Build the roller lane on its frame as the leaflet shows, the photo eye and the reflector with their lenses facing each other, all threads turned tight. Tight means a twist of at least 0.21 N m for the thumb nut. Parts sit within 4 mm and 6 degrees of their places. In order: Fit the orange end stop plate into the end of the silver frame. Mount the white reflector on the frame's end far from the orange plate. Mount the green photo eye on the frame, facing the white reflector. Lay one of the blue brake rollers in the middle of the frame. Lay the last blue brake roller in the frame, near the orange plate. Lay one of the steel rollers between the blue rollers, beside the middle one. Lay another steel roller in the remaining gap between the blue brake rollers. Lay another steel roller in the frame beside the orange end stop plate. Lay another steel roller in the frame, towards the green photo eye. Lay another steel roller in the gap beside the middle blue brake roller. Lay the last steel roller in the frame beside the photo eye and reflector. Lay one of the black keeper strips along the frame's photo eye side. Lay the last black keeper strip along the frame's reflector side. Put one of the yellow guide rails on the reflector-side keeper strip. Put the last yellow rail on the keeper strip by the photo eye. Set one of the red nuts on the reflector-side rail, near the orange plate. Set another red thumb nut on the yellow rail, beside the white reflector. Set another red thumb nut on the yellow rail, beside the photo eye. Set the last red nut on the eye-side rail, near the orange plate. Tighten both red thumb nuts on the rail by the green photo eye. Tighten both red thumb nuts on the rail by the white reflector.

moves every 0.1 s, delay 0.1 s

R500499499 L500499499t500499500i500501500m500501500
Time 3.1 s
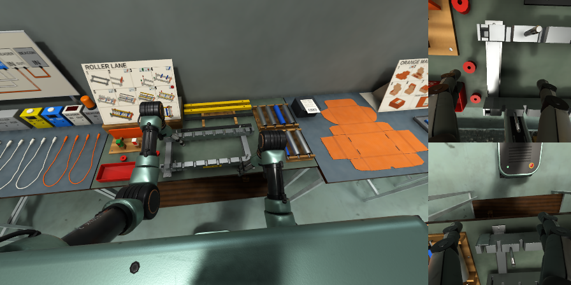C557 R546663320500600500400500492126t500425646i512574647m488574647e549630244 L442663353500600500600500508126t500575645i512426647m488426647e446617275

R506494493502497500500 L500494499t500491500i500509500m500509500
R515488485506491500500 L500486499t500488500i500512500m500512500
R522483478509488500500 L501478499t500489500i500511500m500511500
R525480475510486500500 L501473498t500491500i500511500m500511500
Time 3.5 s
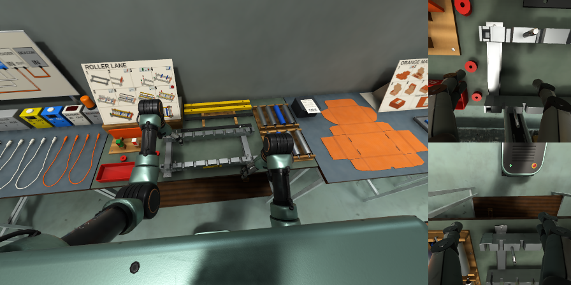C557 R550660316500600506401501483126t500425646i512574647m488574647e553631240 L443660353500600500600500508113t500566646i512436647m488436647e446617274

R525480476509486499500 L501478498t500493500i500511500m500511500
R524481477509486499500 Lt500494500i500511500m500511500
R517485482507489499500 Lt500494500i500511500m500511500
R507492491 Lt500494500i500511500m500511500
